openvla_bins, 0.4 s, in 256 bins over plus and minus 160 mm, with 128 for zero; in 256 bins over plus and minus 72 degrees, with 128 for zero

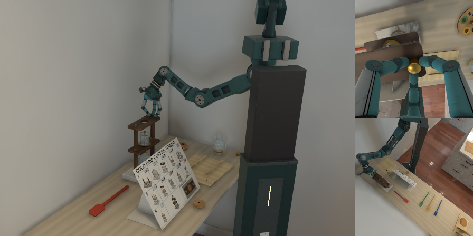R -138 -22 2216, -3 93 35, 94 -10 33, 24, tips 0 -20 150, 18 10 151, -19 11 151. Base. Camera 1094, 3 -94 -35

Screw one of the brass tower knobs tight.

128 128 128 130 74 108 0 128 139 123 113 120 118 144 119 119 128 128 128
